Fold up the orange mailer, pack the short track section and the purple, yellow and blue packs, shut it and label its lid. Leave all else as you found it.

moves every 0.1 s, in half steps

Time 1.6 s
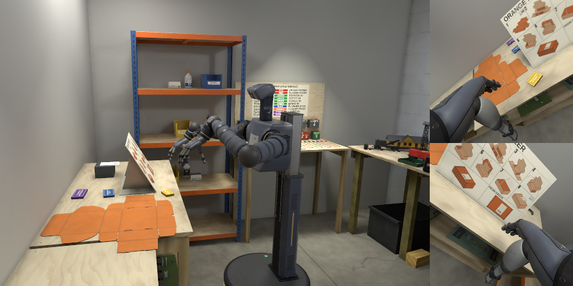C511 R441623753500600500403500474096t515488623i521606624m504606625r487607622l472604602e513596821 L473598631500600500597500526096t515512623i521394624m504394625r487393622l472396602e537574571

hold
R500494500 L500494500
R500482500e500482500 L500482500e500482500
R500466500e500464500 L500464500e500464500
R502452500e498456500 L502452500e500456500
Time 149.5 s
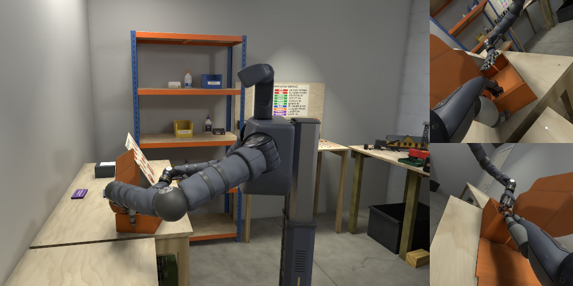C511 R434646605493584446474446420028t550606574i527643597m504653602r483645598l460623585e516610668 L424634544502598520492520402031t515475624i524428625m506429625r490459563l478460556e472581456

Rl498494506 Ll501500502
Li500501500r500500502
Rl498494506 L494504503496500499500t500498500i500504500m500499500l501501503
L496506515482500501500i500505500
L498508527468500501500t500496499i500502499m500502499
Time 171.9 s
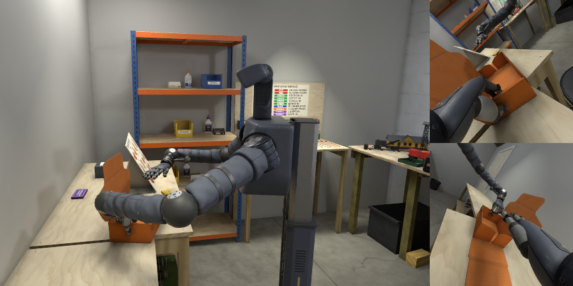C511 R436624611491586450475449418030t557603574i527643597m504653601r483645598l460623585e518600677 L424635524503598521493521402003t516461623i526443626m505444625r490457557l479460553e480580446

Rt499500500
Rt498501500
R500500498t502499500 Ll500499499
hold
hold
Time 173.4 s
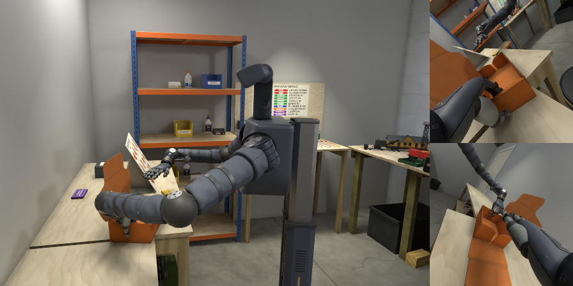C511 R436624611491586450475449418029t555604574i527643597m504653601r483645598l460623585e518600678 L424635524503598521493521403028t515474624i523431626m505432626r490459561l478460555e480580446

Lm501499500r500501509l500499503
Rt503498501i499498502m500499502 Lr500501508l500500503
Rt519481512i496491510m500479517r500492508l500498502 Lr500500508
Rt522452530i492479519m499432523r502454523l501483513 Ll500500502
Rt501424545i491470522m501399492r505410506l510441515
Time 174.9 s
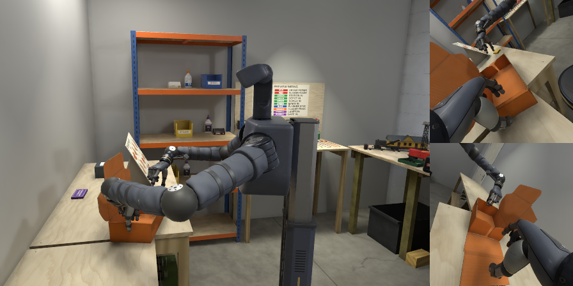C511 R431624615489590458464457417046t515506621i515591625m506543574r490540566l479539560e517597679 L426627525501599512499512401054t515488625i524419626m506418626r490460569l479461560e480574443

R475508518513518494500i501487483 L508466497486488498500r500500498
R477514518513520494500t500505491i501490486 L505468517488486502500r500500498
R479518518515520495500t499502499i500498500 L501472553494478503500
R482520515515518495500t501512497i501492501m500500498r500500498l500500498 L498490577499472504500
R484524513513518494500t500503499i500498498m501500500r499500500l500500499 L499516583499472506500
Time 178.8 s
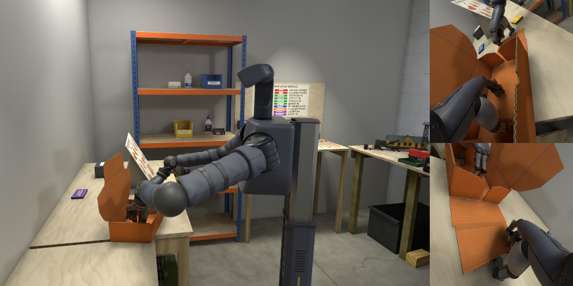C511 R423647620490599492428487432028t513516607i516576607m506543574r490540566l479539559e513597677 L427643547491600499547503412058t513491624i524418626m506418626r490460567l479461560e472577454

R496472487489500510500t506503498 Lt507492500
R497468484486500512500t507503498 Lt508491500
R499466480484500513500
R498468478484502513500 Lt508490500
R500472474486502512500 L501532494506500501500
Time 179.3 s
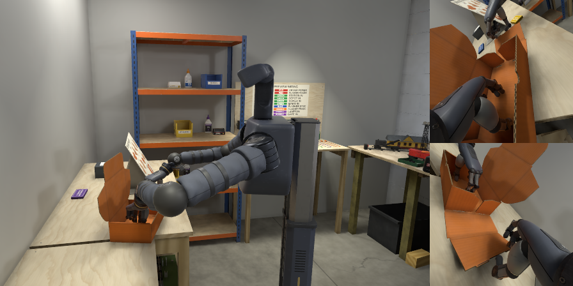C511 R423638619478596481430471435026t515518606i516576607m506543574r490540566l479539559e518596680 L427643547491600498547503412058t514491624i524418626m506418626r490460567l479461560e472577454

R499476472486500512500t506501499 Lt509490500
R497484472487500510500 L501532496t509490500
R498492476491500508500t506500499
Rt506499500 Lt509490501
R498508488t505498500
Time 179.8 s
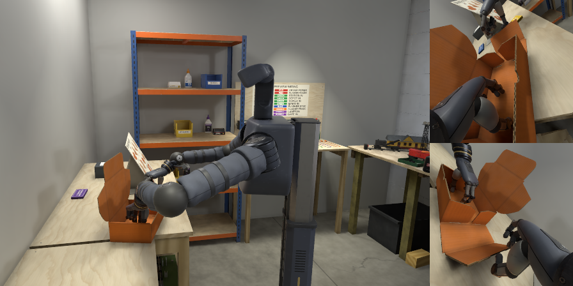C511 R423632615471592474433461437024t517521605i516576607m506543574r490540566l479539559e521596681 L427643546491600499547503412057t514490624i524418626m506418626r490460567l479461560e472577454

Rt505496501 Lt509489501
R497510492498500500500t504496501 Lt510489500
Rt504495501
hold
hold
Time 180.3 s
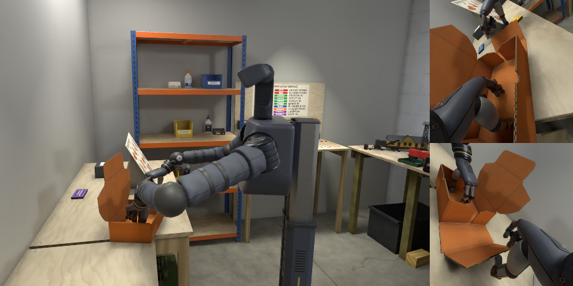C511 R422632615470592474433460437027t517518606i516576607m506543574r490540566l479539559e521596681 L427643546491600498547503412057t514489625i524418626m506418626r490460567l479461560e472577454

R500512490t504497500
R500516500 Lt510489500
R502526522t504497500
R500532535501502496500
R497534529507502491500t500499500 Lt510488500
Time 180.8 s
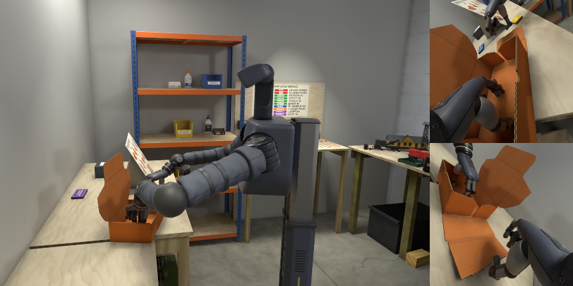C511 R423637620472593475432463437029t520516607i516576607m506543574r490540566l479539559e522596682 L427643546491600499547503412056t515489625i524418626m506418626r490460567l479461560e472577454

R495532517512500486500t497501499 Lt509488499
R494532511514500486500t496502499
R493532507512500488500
R494534501507500493500
R496530490t499500500
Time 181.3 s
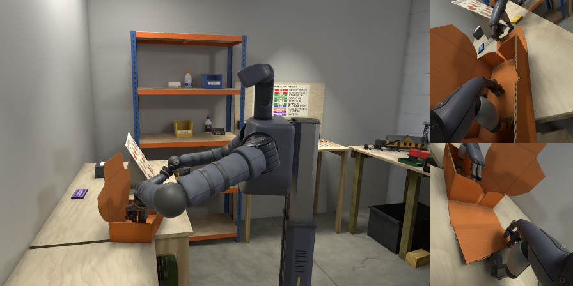C511 R423645622482597484429475434027t516518606i516576607m506543574r490540566l479539559e519597680 L427643546491600499547503412056t515488624i524418626m506418626r490460567l479461560e472577454

R495518481 Lt509489500
R494504473
R495494472
R497486480
R496470490
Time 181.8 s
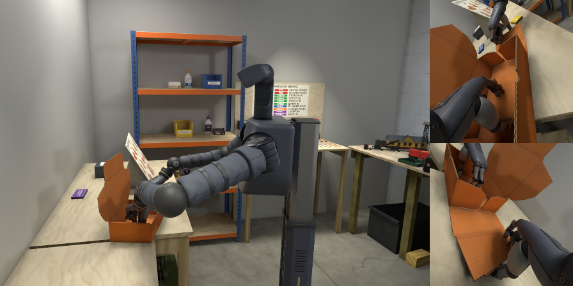C511 R423644616481597484429475434027t516518606i516576607m506543574r490540566l479539559e517598678 L427643546491600499547503412056t515489624i524418626m506418626r490460567l479461560e472577454

R495454495
R494444489
R495442481496500503500e491482508
R496442476486500512500t501500500e506486511
R497444470483500517500
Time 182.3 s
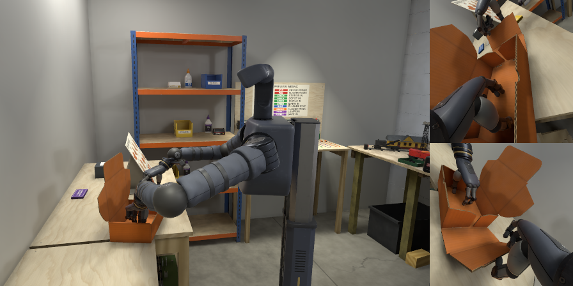C511 R423628611475594478431467436027t516517607i516576607m506543574r490540566l479539559e516594680 L427643546491600499547503412056t515489624i524418626m506418626r490460567l479461560e472577454

R495444456488500512500
R494444440
R492448428
R491458422
R492470416
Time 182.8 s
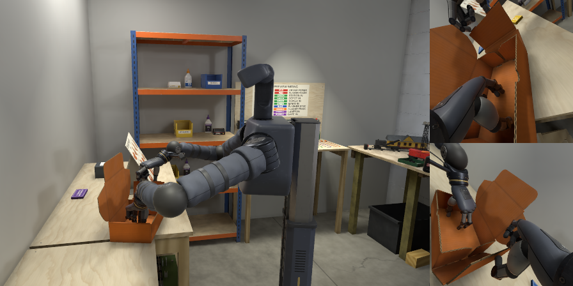C511 R422613592472592474432462437027t516517607i516576607m506543574r490540566l479539559e508597675 L427643546491600499547503412056t515489624i524418626m506418626r490460567l479461560e472577454

R492480414 Lt509488501
R493492420
R493500430
R493508442
R493510459
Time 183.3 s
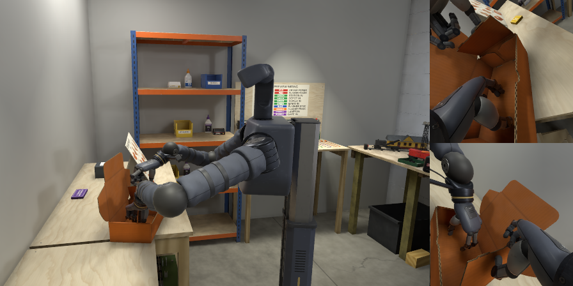C511 R421612573472593474432462437027t516517606i516576607m506543574r490540566l479539559e497603662 L427643546491600499547503412056t515489625i524418626m506418626r490460567l479461560e472577454

R495508481 Lt508488499
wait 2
Lt508488499
hold
R492506501 Lt508488499
R490506502
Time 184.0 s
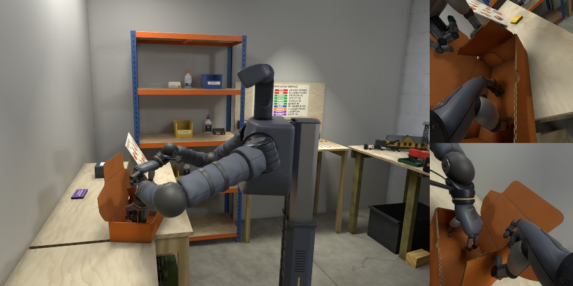C511 R421612572472592474432462437027t516517606i516576607m506543574r490540566l479539559e496604660 L427643546491600499547503412056t515488624i524418626m506418626r490460567l479461560e472577454

R492506501t499500500
hold
hold
R496492547
R497480592
R499464604t501499500
